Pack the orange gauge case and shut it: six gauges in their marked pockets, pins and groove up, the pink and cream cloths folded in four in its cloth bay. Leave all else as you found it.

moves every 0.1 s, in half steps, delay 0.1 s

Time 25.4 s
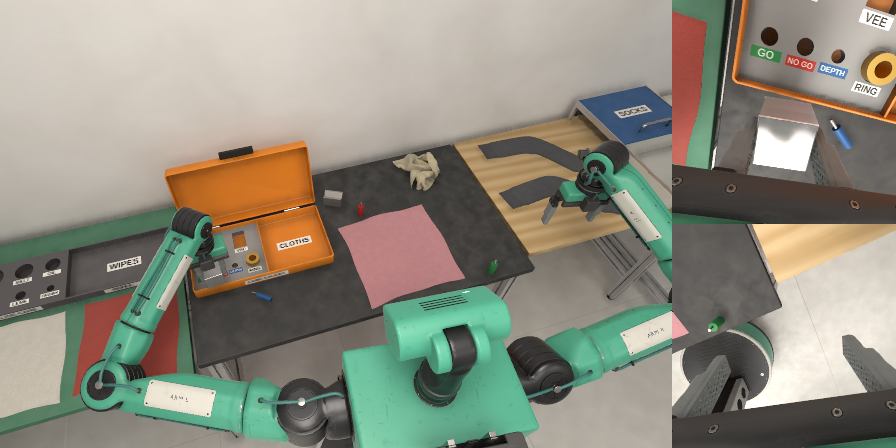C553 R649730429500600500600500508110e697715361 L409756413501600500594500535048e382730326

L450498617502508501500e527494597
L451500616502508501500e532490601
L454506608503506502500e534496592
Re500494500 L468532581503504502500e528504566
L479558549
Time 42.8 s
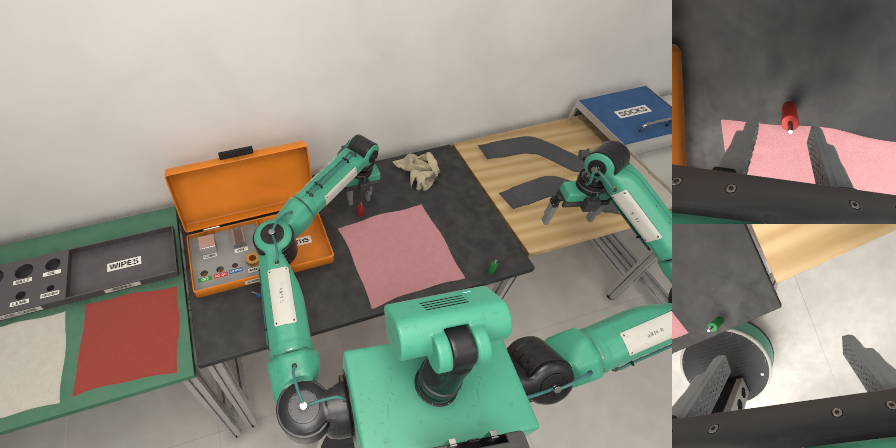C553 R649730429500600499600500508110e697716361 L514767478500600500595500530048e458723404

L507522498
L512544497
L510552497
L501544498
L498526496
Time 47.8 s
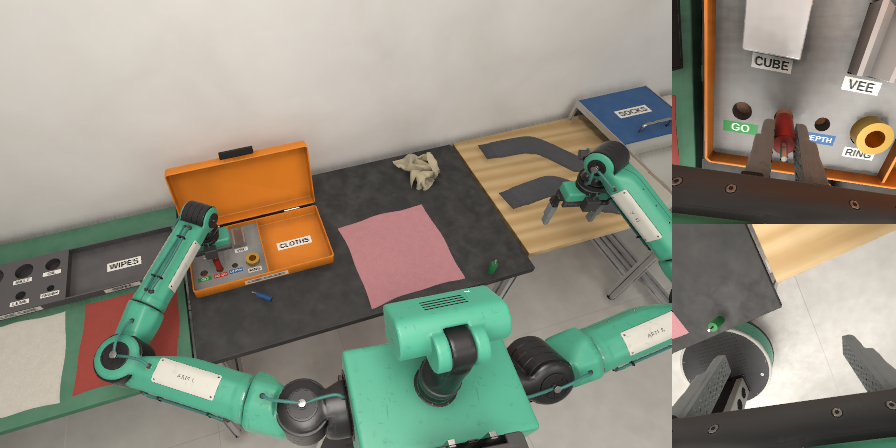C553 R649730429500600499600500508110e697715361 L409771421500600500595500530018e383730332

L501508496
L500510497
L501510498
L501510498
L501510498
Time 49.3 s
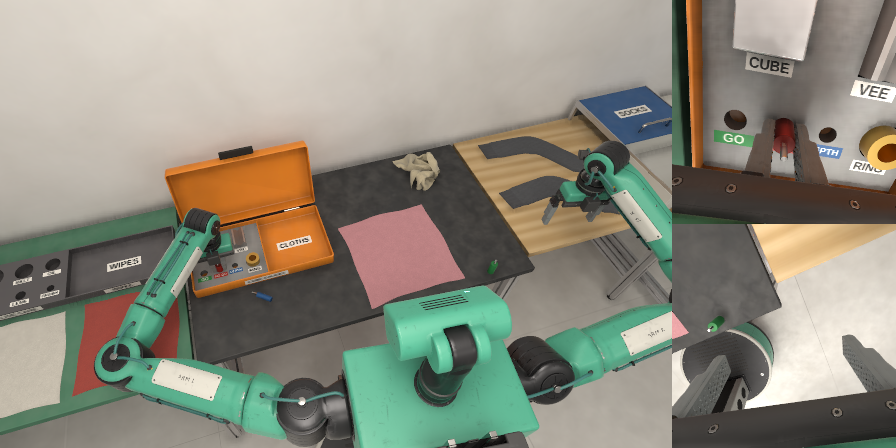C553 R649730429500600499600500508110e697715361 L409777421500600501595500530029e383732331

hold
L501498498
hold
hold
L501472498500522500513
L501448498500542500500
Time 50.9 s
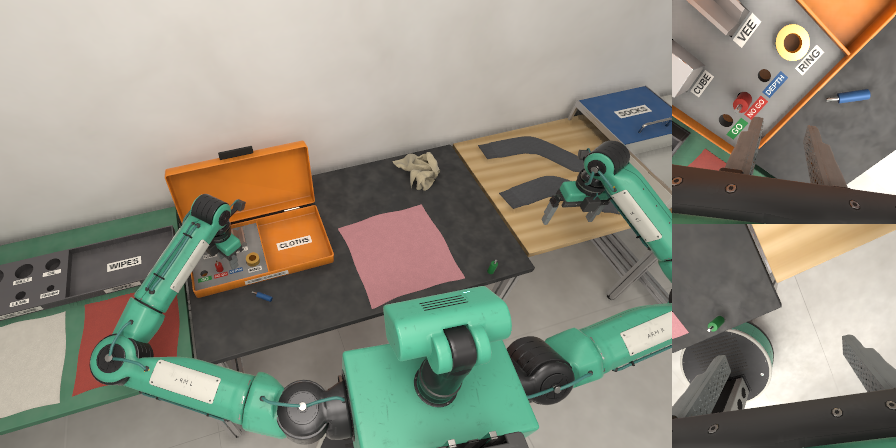C553 R649730429500600499600500508110e697715361 L425758412501600500565499424040e383727331

L537518477502552487500
L533518479502552484500
L531520478502552484500e496506485
L532520481503552482500e496504485
L530522483503552482500
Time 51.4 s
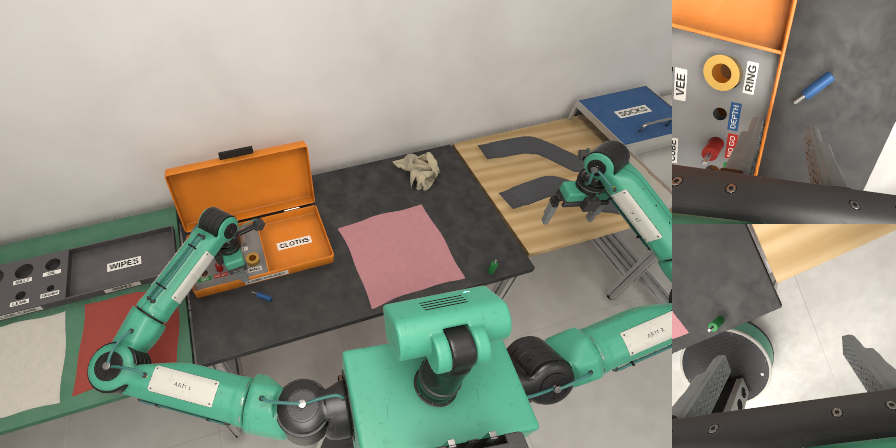C553 R649730429500600499600500508110e697715361 L433763407514599499525496403040e382729327

L529524481502552484500
L527522480502554484500
L528524479503554482500
L527522480504550485500
L523518482502544487500
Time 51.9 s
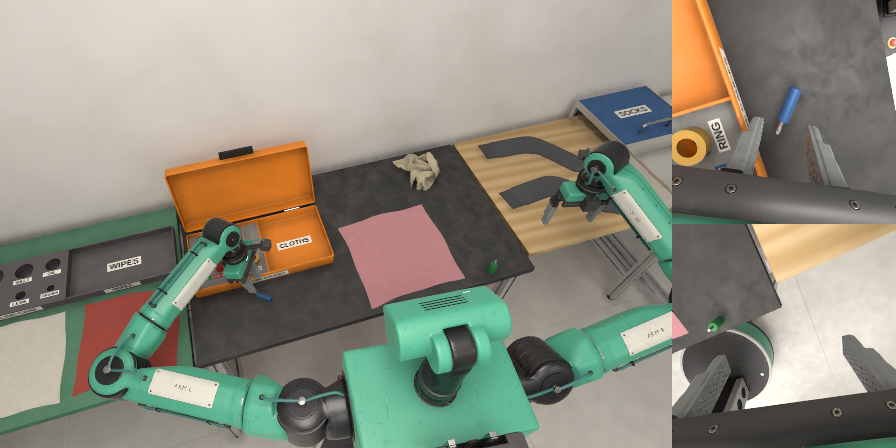C553 R649730429500600499600500508110e697715361 L441769402526596491475498403040e382732326

L514512488502528491500
hold
hold
hold
L501516498500500500500
L501536498
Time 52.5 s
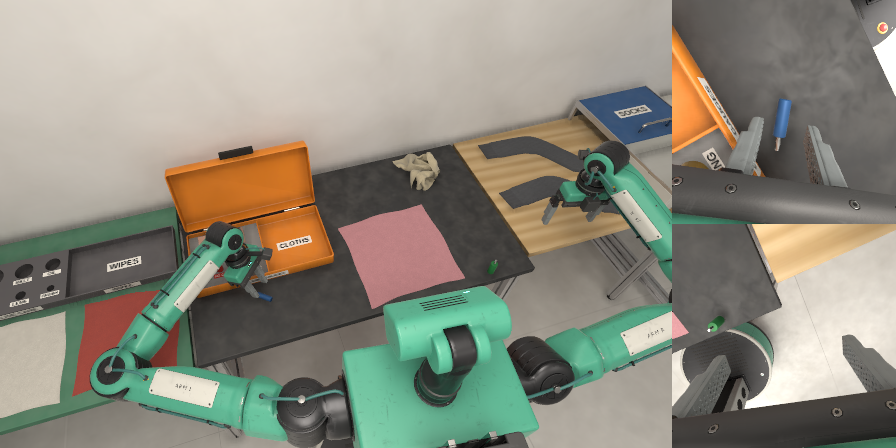C553 R649730429500600499600500508110e697715361 L442771401529595489463500407040e382734326

L501542498
L501538498
L501534498e500502500
L500528497
L500514497
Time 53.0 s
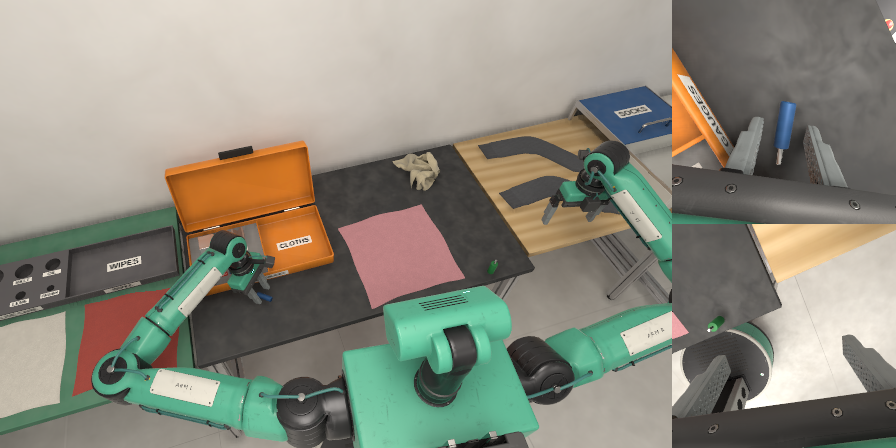C553 R649730429500600499600500508110e697715361 L443782401529595488463500407040e382735326

hold
hold
L500498500500500500460
hold
hold
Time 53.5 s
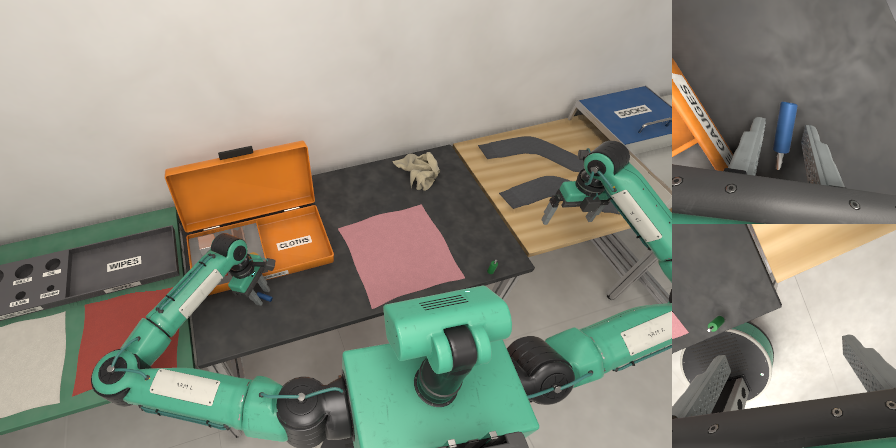C553 R649730429500600499600500508110e697715361 L443783401529595488463500407016e382736326

hold
hold
hold
L494476501508500519500
L490452503515502536500
L496440502518502546500
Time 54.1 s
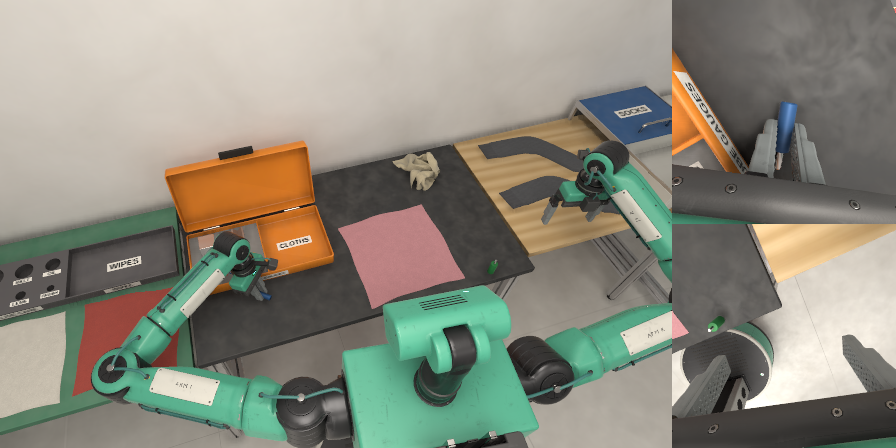C553 R649730429500600499600500508110e697715361 L442777401511599496462500407015e382734327

L504440501519500549500
L519446502520500550500
L533454499520500550500e526470579
L543464499519500549500e533456589
L546474499520500547500e544438592
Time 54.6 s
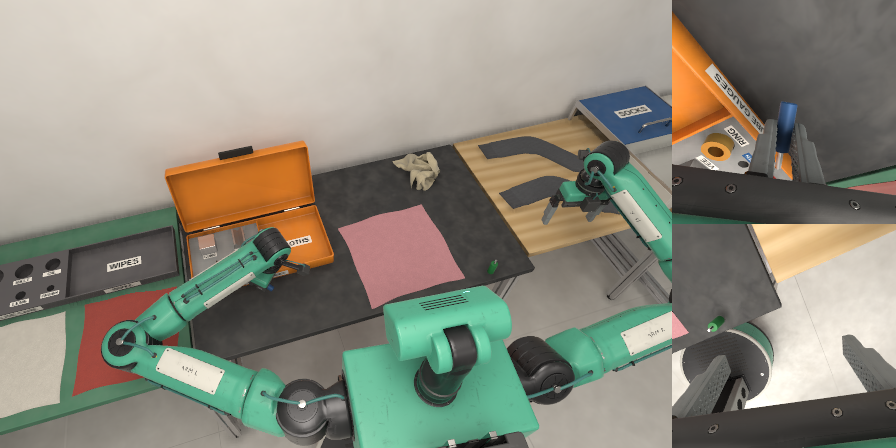C553 R649730429500600499600500508110e697715361 L449765402465593514463500407015e387725345

L540490497520500547500e552434591
L532502497519500549500e565428593
L527510497519500549500e581414592
L524514498519502549500e605398593
L524514498519502549500e631394595
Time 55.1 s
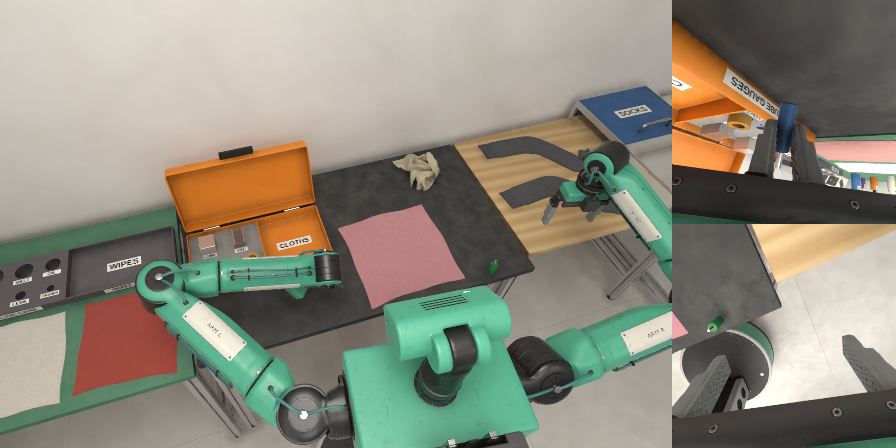C553 R649730429500600499600500508110e697715361 L458767402428562529462500407015e408703370

L524514498519500549500e657406597
L521518498519498544500e669434588
L517522498517500540500e665462573
L512530497511500523500e624484547
L505532496502500507500e574496525
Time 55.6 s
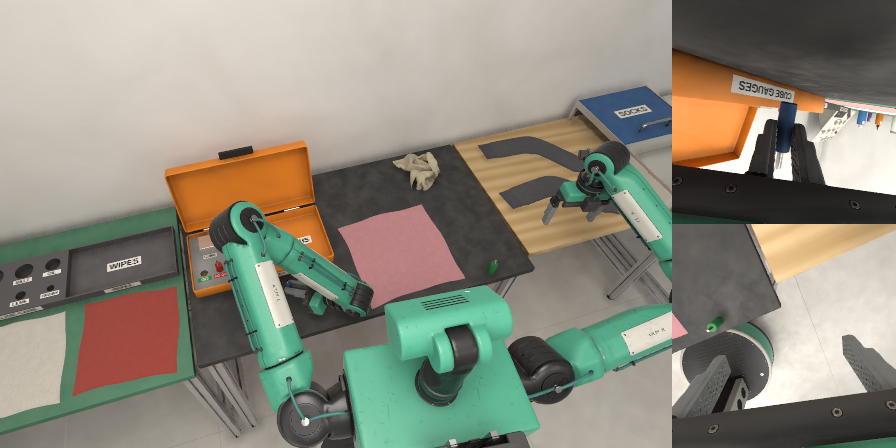C553 R649730430500600499600500508110e697715361 L463773402412531536462500407015e449687391

L500520497e532500511
L500508497
hold
hold
hold
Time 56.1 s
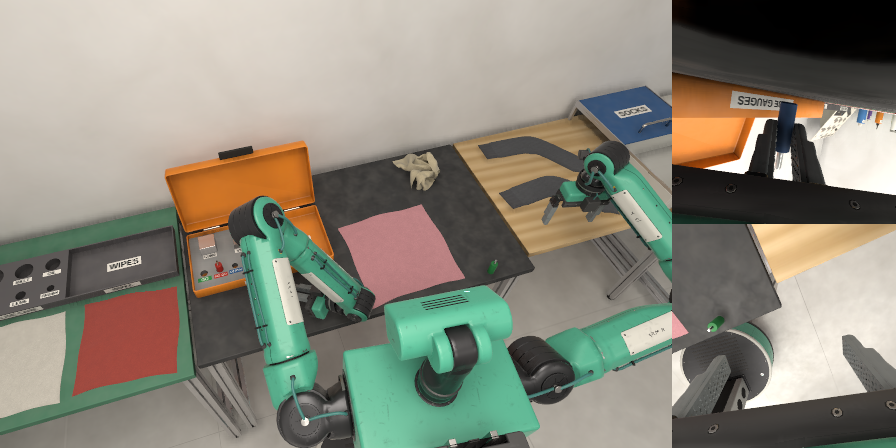C553 R649730429500600499600500508110e697715361 L463776402412531536462500407015e453687393

L498504499e506500502
L498508499e515500504
L500510497e516498505
L500510497e518500506
L498510499e516500505
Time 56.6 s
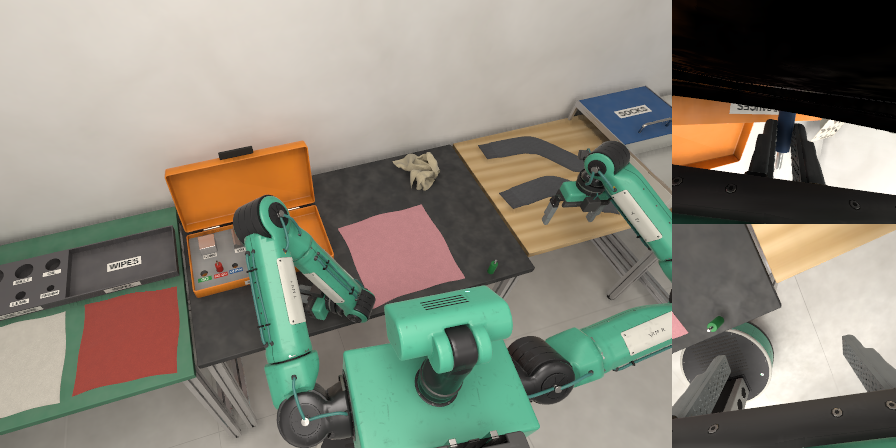C553 R649730429500600499600500508110e697715361 L463778402412531536462500407015e456687394

L498508499e515500504
L498498499e496502499
hold
L497500498
hold
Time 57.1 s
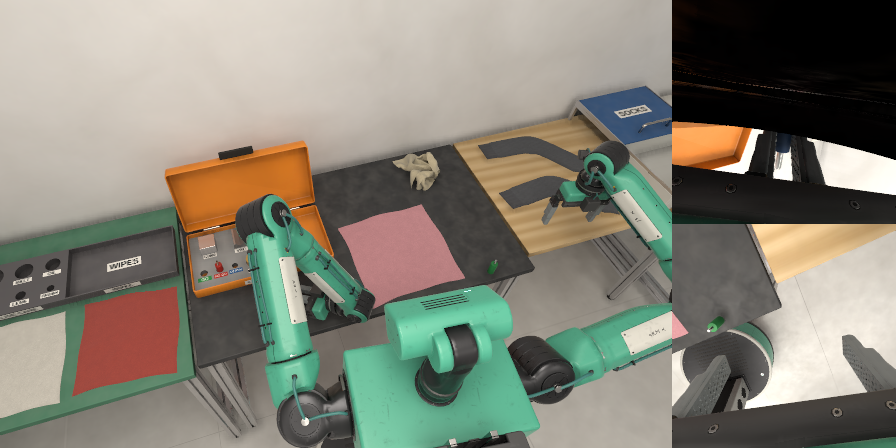C553 R649730429500600499600500508110e697715361 L463778402412531536462500407015e456687394

hold
hold
L498500499501500498526
hold
hold
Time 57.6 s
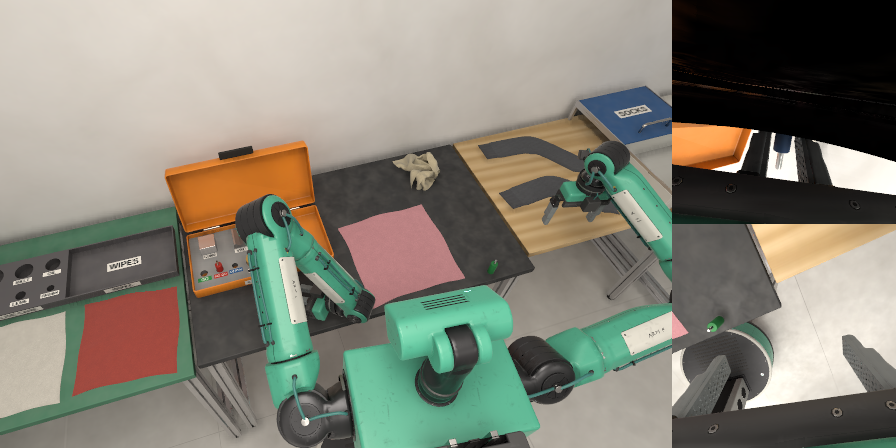C553 R649730429500600499600500508110e697715361 L463778402412531536462500407041e456687394

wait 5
L497498498
hold
L498500496
hold
hold
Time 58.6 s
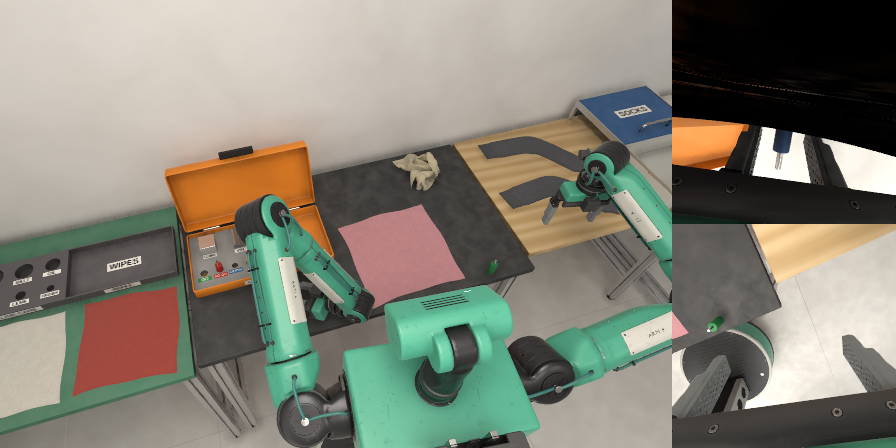C553 R649730429500600499600500508110e697715361 L463778402412531536462500407041e456687394

L513496492491498478500
L528492486482498457500
L532486484480500450500
L531482485481500448500
L524476488479500447500
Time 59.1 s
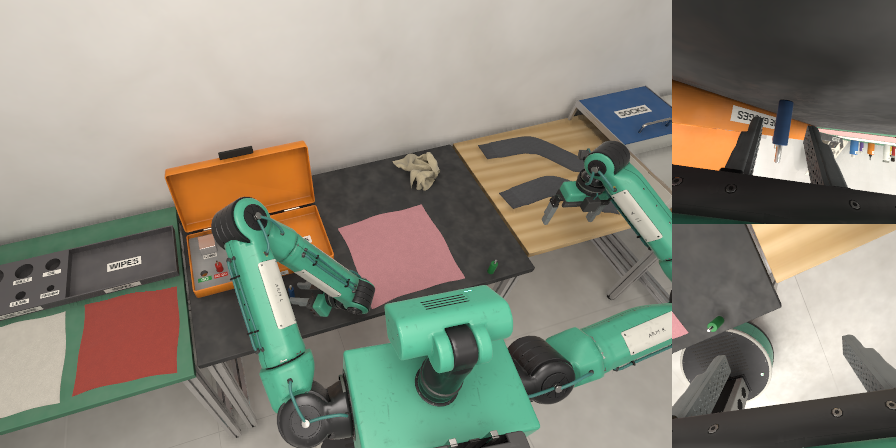C553 R649730429500600499600500508110e697715361 L468776399425560530463500407041e438680382

L516470492479500447500
L512468494479500447500
L512468494479500447500
L512464494479500447500
L510462493479500447500
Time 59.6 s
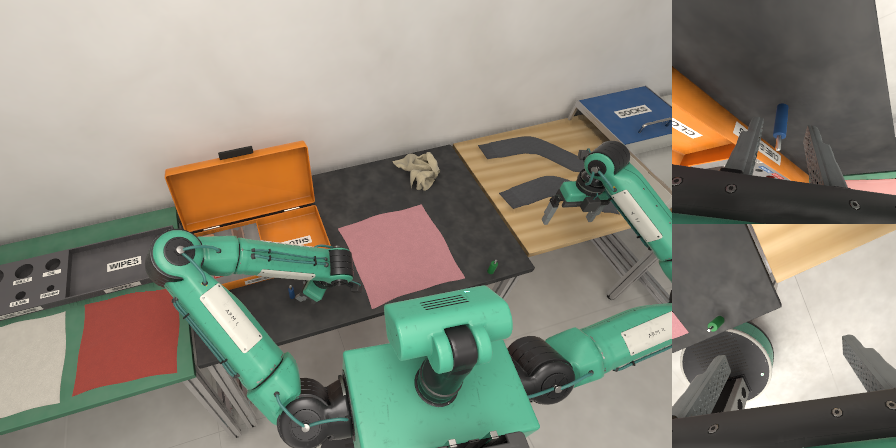C553 R649730429500600499600500508110e697715361 L473768397465592514463500407041e408684359

L510464493480500450500
L510468493482498454500e451538449
L505480496490498473500
L501492498497500490500
hold
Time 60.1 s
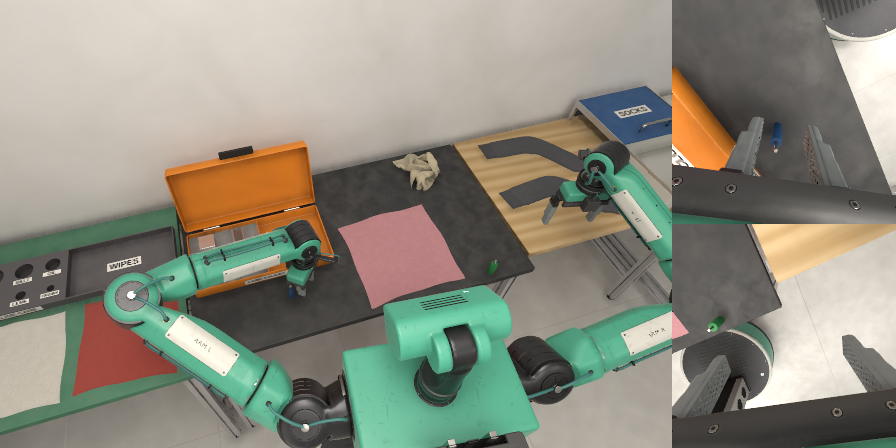C553 R649730429500600499600500508110e697715361 L475760396500600500463500407041e397692347

hold
L490502500500478503504
L481502506500456503500
L477500508500450500500
L477500508501450498500e496496485
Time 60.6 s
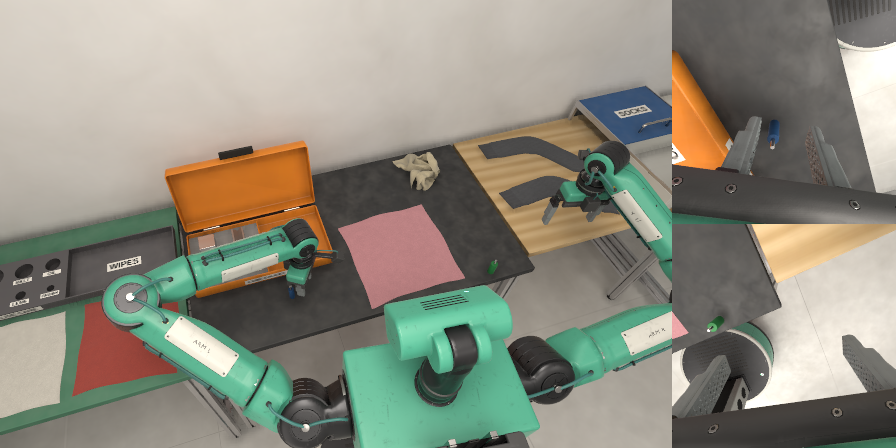C553 R649730429500600499600500508110e697715361 L473760398500600500484500401045e396692346

L477502508500448500500
L478502506500450500500
L478502506502450501500
L477502508502450501500
L480506507500454500500e499498494
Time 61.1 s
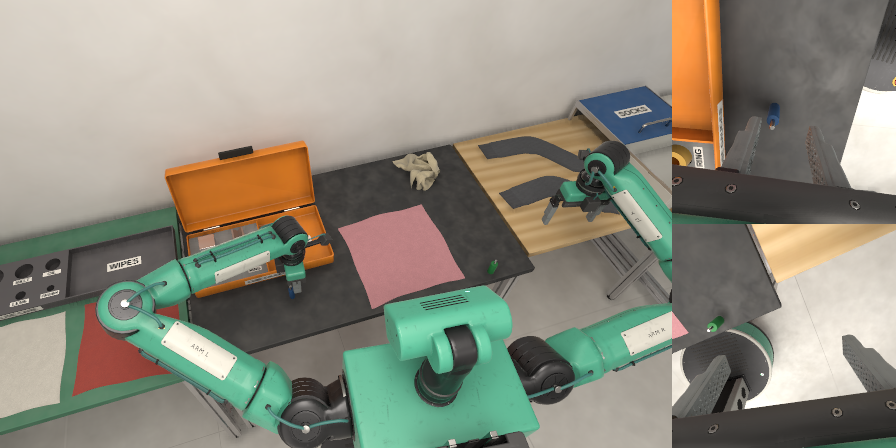C553 R649730429500600499600500508110e697715361 L467761400500600500536500407045e395692342

L481512506500460500500e501496496
L486522502500476500500e499506502
L493530500
L496522499
L498506499
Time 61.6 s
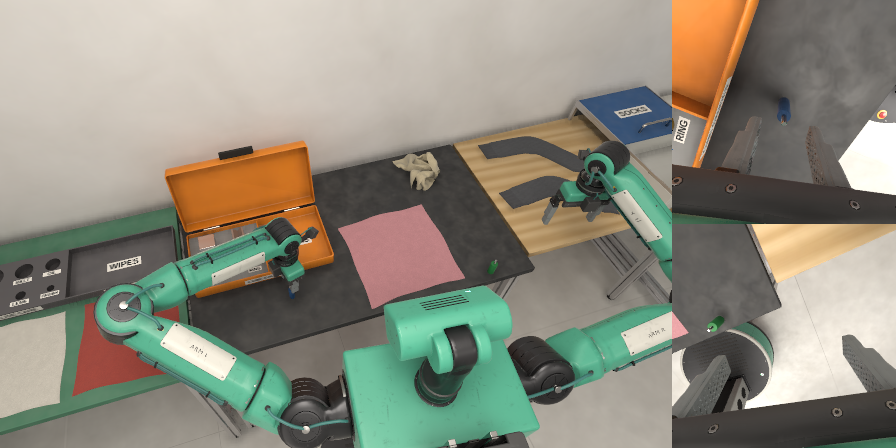C553 R649730429500600499600500508110e697715361 L464767401500600500554500416045e394694342

hold
hold
hold
hold
L501516498
L501532498
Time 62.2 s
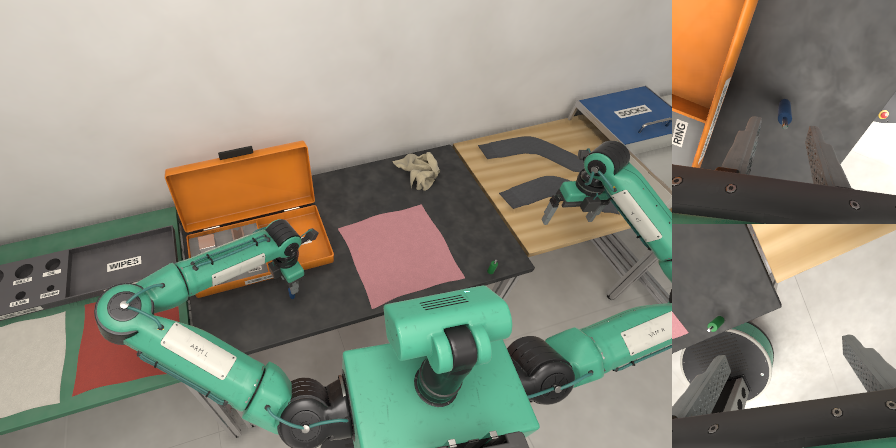C553 R649730429500600499600500508110e697715361 L464768402500600500553500415045e394694343

L500542500
L500542497
L500538497
L498528496
L500514497
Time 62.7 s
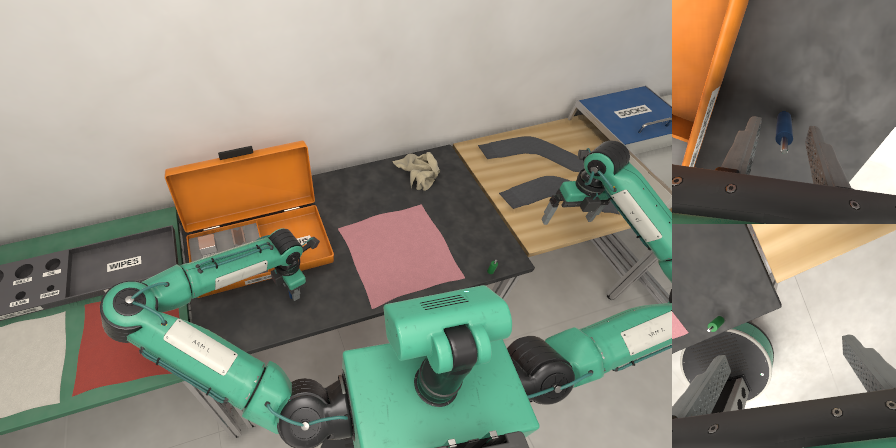C553 R649730429500600499600500508110e697715361 L464779402500600500553500415045e394698346

hold
hold
L498498499500500500460
L498498499500500500460
L500500497500500500466
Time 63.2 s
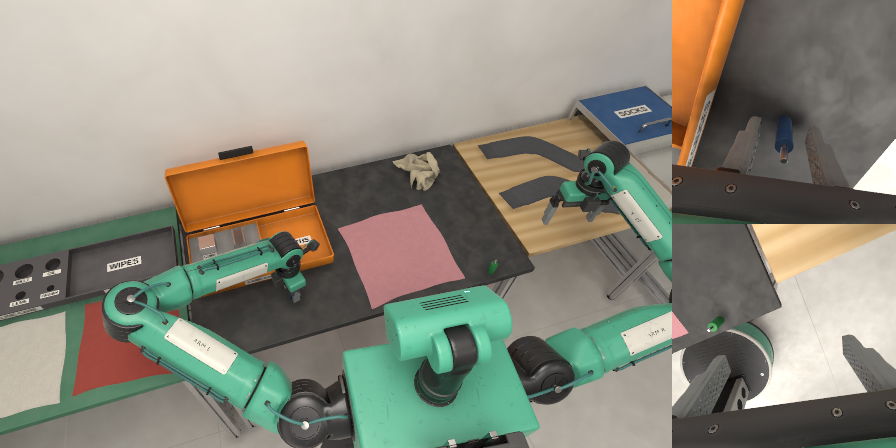C553 R649730429500600499600500508110e697715361 L464779402500600500553500415023e394699346

L500500497
hold
hold
L498466499500482500500
L498432499502462501500
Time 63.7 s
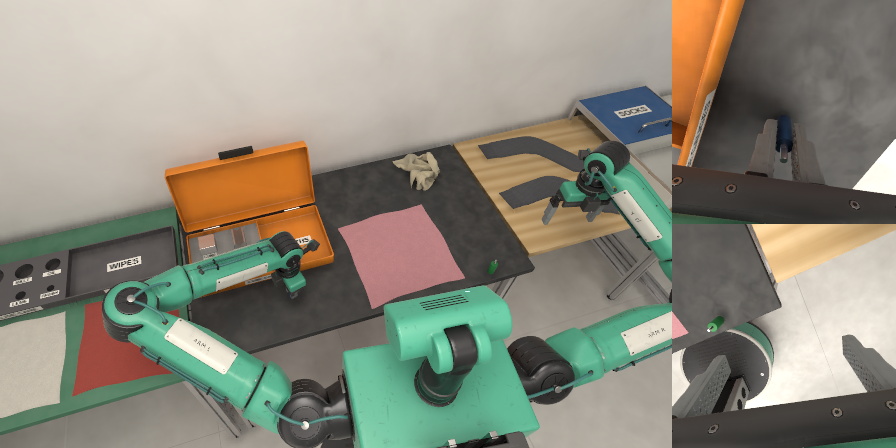C553 R649730430500600499600500508110e697715361 L464777402500600500558500418015e394698345

L496410499502452501500
L488406503500446500500
L461428519498444499500e499480474
L432458534500444500500e492494474
L413480543500442500500e489506477
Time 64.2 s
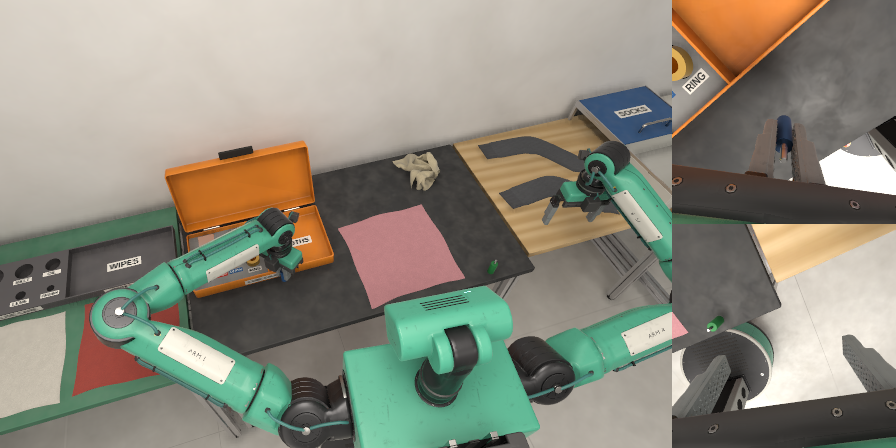C553 R649730429500600499600500508110e697715361 L453756407500600500593500462015e393692338

L408494544500442500500e485524486
L407498545502444501500e485534494
L405500547502444501500
L409504545502444501500
L413510543500446503500
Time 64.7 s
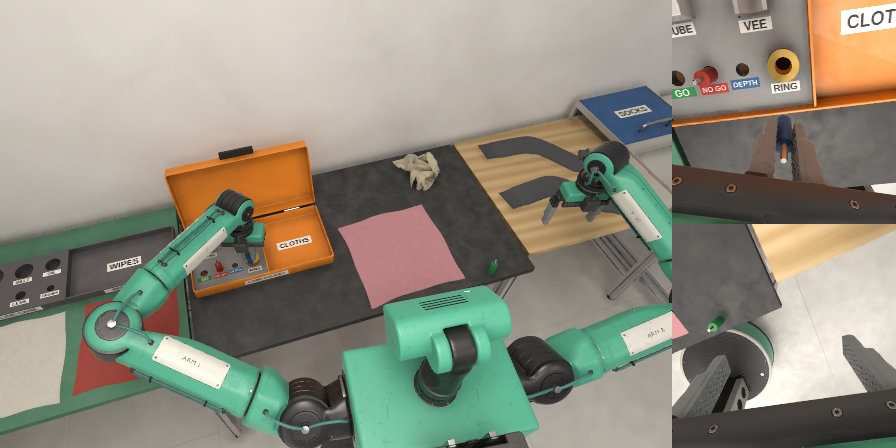C553 R649730429500600500600500508110e697715361 L428756420501600500599499516015e389698335

L431534533500462503500e493532512
L457558521502480501500e492538514
L478564509502492501500e494528508
L494550501e498516509
L500528497
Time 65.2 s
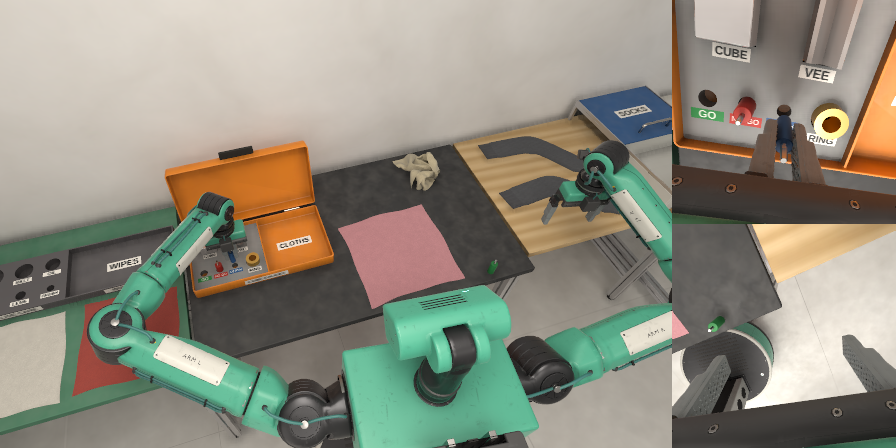C553 R649730429500600499600500508110e697715361 L420770424500600500596500530015e388705337

hold
hold
L501498498
hold
hold
L501498498
hold
L501498498
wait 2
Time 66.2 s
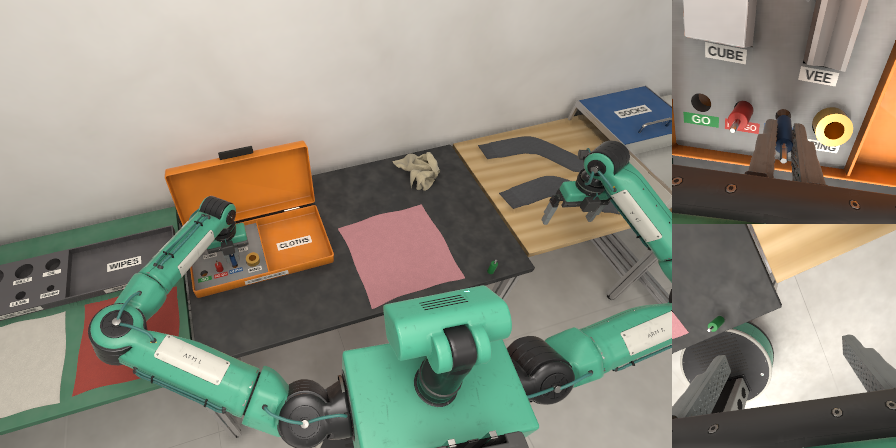C553 R649730429500600499600500508110e697715361 L420770425500600500596500529015e388706337

hold
L500504497
L500508497
L500510497
L500510497
L500510497
L500510497
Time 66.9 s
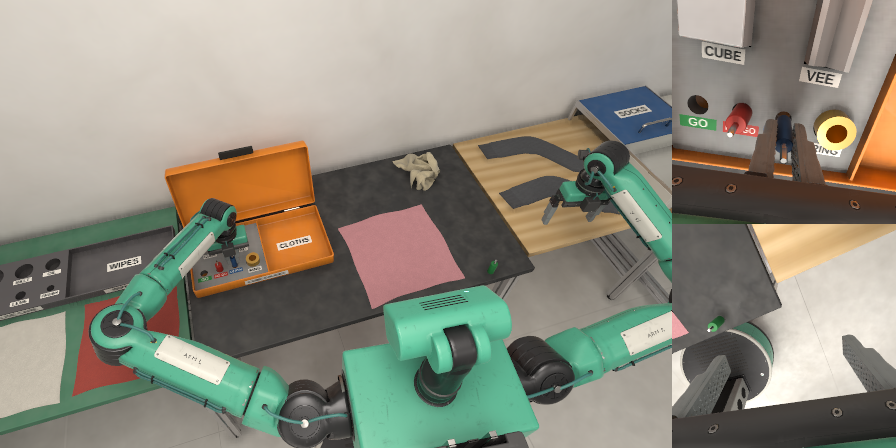C553 R649730429500600499600500508110e697715361 L420773424500600500596500529015e388707337

L500508497
L500510497
L501510498
L501510498
L500508497
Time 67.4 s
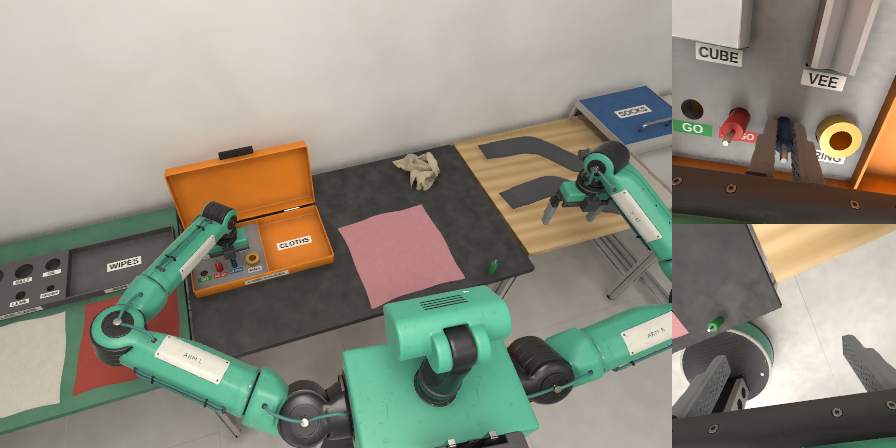C553 R649730429500600499600500508110e697715361 L420776424499600500596500529015e388708338

L500506497
hold
hold
L501498498500500500515
L501498498500500500509
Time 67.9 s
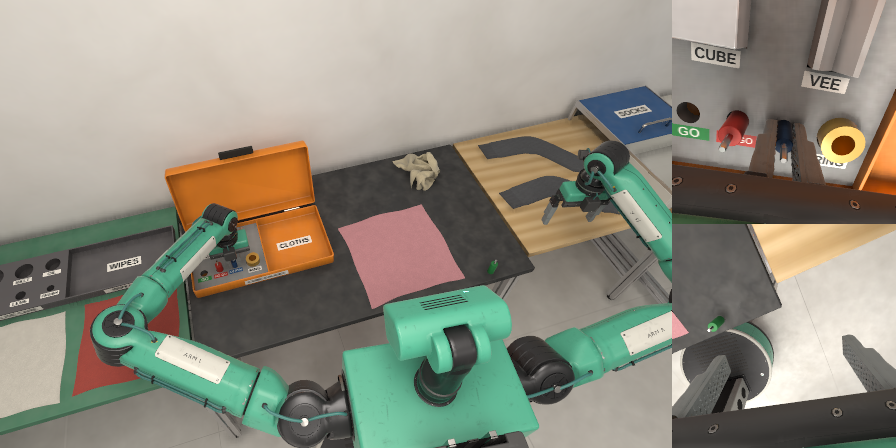C553 R649730429500600499600500508110e697715361 L420777424500600500596500529027e387708338

hold
L500498497
hold
hold
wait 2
L500466500501506498500
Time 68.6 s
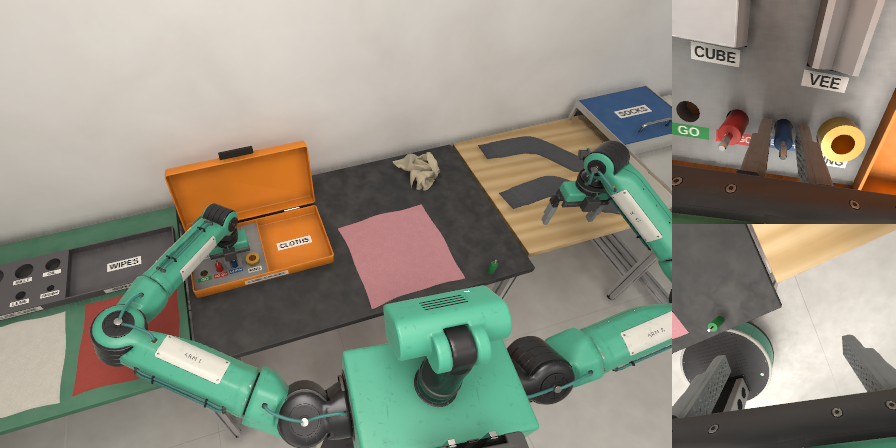C553 R649730429500600499600500508110e697715361 L420777424500600500596500529024e387708338

L506432499504514498524e503478492
L534424498505520496500
L568434498505524496500
L599460501507526498500
L619486501507526498500e523474542
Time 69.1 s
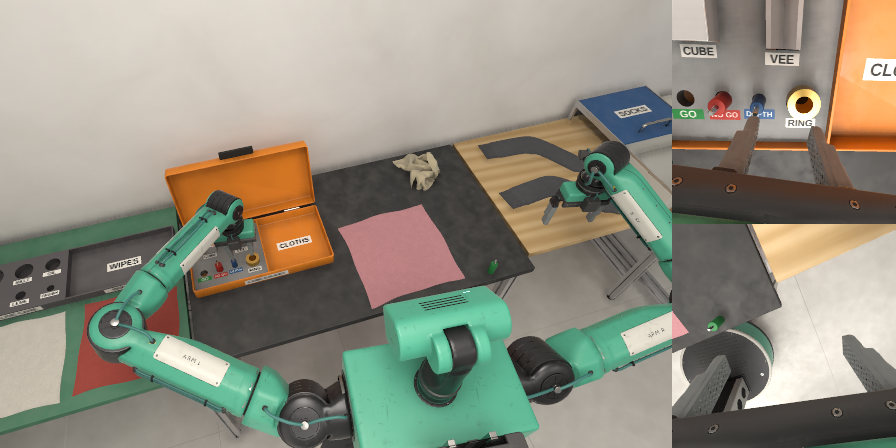C553 R649730429500600499600500508110e697715361 L434761425503600505599497511048e389703339

L627498500505528496500e531472553
L628498498505526496500e534476558
L630498499508526496500e539480561
L630498499508526496500e544478565
L627500500506526495500e550478567
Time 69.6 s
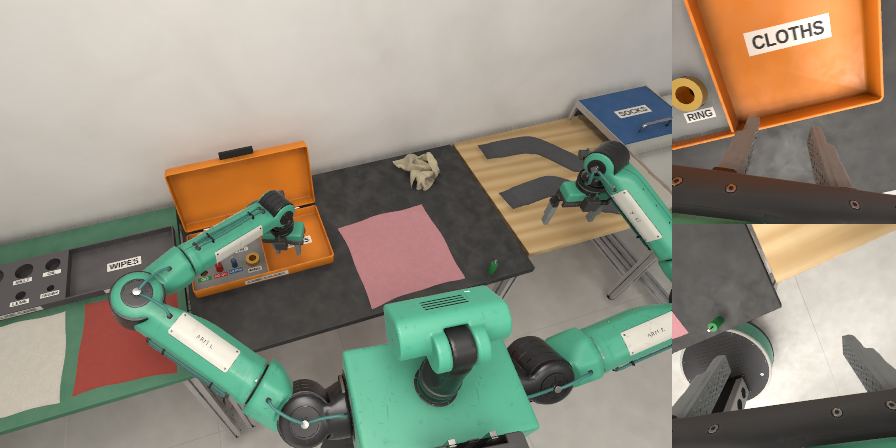C553 R649730429500600499600500508110e697715361 L469761425506599510599495485048e399695354

L628500498506526495500e556480569
L630498499506526495500e562484571
L627498500506528495500e568486570
L630498499508528496500e575488570
L628498498508526496500e580490567
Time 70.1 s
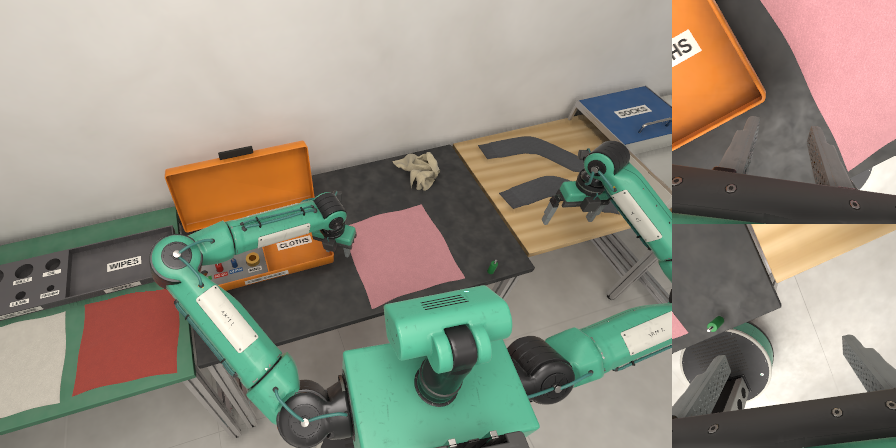C553 R649730429500600499600500508110e697715361 L508761425513598513590494458048e417690373

L628498498506526495500e584494565
L627498500506526495500e589496561
L627498500508526496500e594500558
L628498498508526496500e598502553
L630498499506526495500e599506548
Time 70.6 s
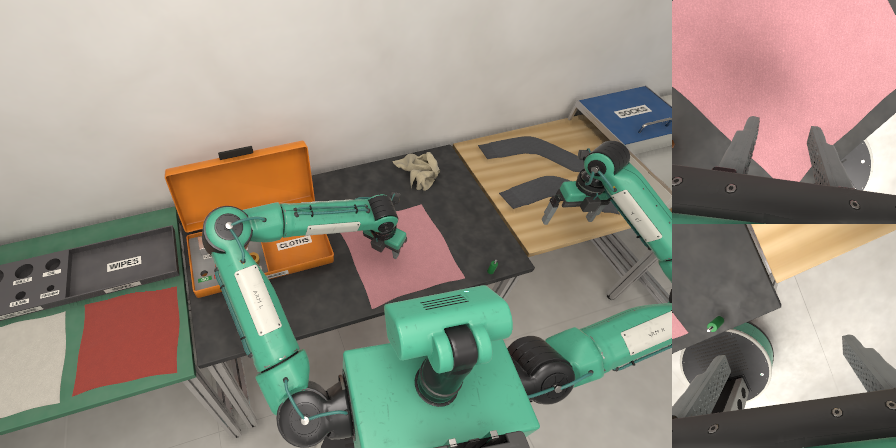C553 R649730429500600499600500508110e697715361 L544761425520597515577494437048e443688390

L628498498506526495500e601510542
L628496498508528496500e603514536
L626496499508526496500e605518530
L627496500509526494500e607520524
L627498500509526494500e608524518
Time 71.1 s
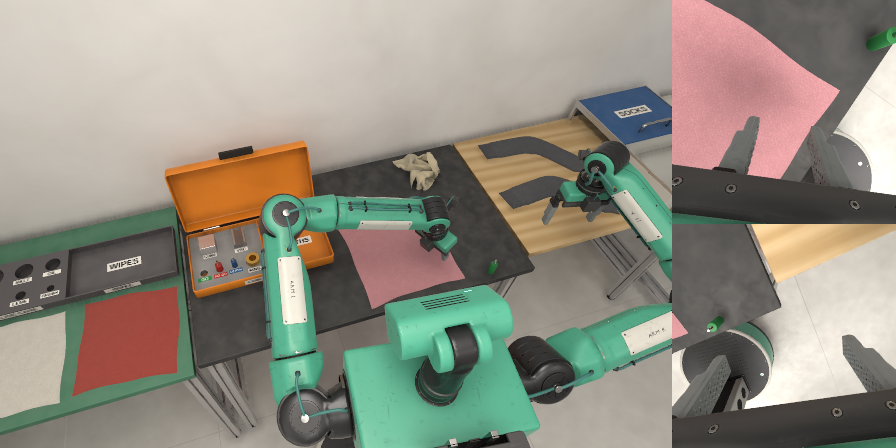C553 R649730429500600499600500508110e697715361 L576761425526595515561496420048e471692399

L628498498506526495500e612528513
L626498499506526495500e611530508
L617500500508524496500e604532500
L604506500508522496500e595536496
L564520501505514496500e561532498
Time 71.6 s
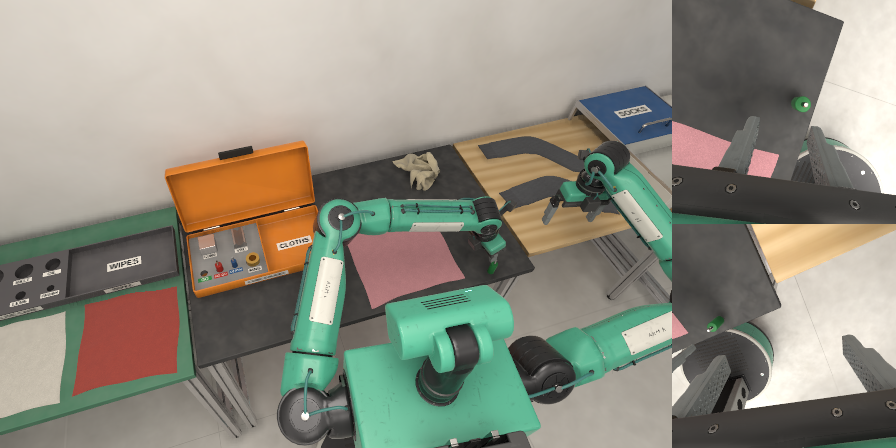C553 R649730429500600499600500508110e697715361 L612762424533594513538499408048e500699400

L524532501
L502524501
hold
hold
hold
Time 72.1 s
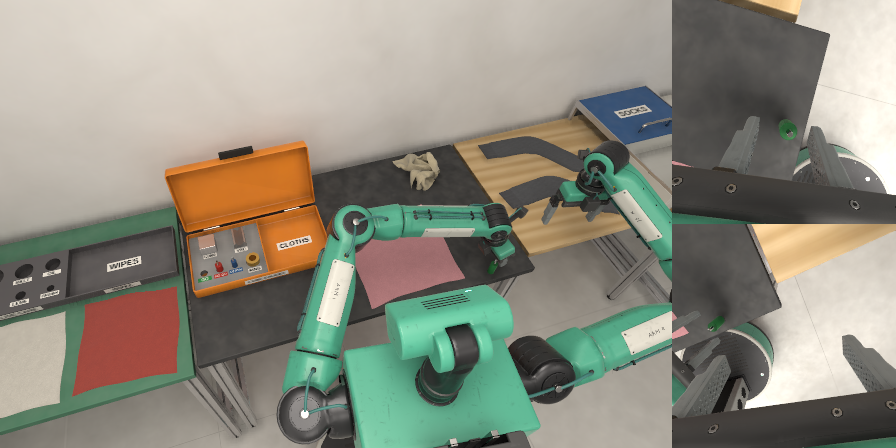C553 R649730429500600499600500508110e697715361 L613767425533593513538500407048e503703400

hold
hold
L496496499
hold
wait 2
L498510489
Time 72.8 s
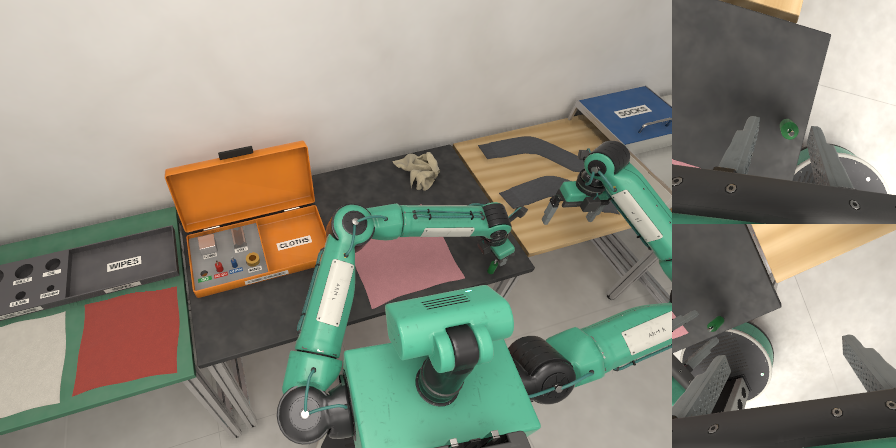C553 R649730429500600499600500508110e697715361 L613766425533593514538500408048e503703400

L502524481
L501534486
L499540492
L497538498e508518503
L498532499
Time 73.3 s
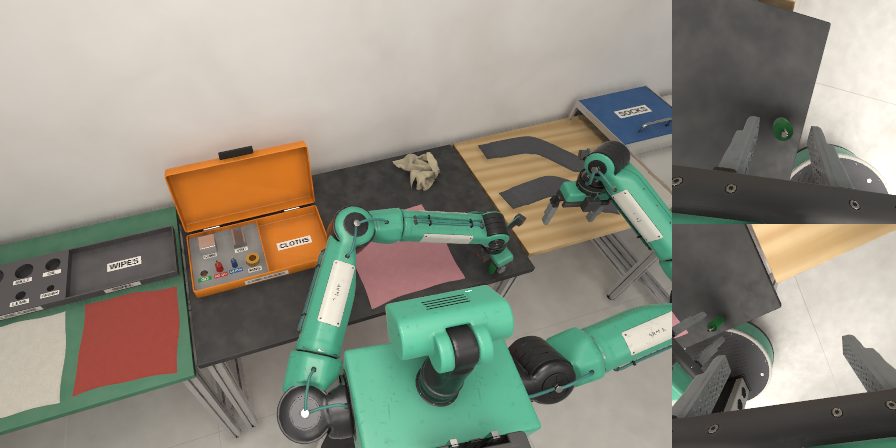C553 R649730429500600499600500508110e697715361 L613776423533593514538500408048e504706401

L500516497
hold
hold
L497498498500500500460
L498498499500500500460
